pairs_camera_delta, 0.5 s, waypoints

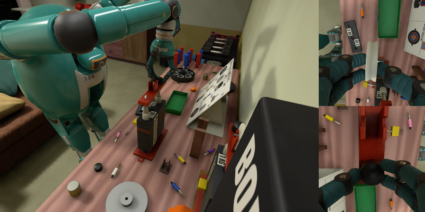R 0 -111 672, -11 84 53, -95 -25 20, 23, tips 0 -22 145, 12 18 146, -12 18 146. L 39 -320 788, -8 79 60, 92 29 -26, 9, tips 0 12 145, 12 -13 146, -12 -13 146. Base. Camera 623, 4 -80 -60

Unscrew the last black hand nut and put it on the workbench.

R: position x=+1 y=-2 z=+2 rotation rx=+3.8 ry=-41.9 rz=-26.0 grip=-15 thumb thumb_x=+0 thumb_y=+16 thumb_z=-7 index index_x=+0 index_y=-12 index_z=-4 middle middle_x=+0 middle_y=-12 middle_z=-3 | L: position x=+0 y=+0 z=+0 grip=-9 thumb thumb_x=+0 thumb_y=-15 thumb_z=-7 index index_x=+0 index_y=+12 index_z=-5 middle middle_x=+0 middle_y=+11 middle_z=-4 | base forward=+0 left=+0 turn_left=+0.0
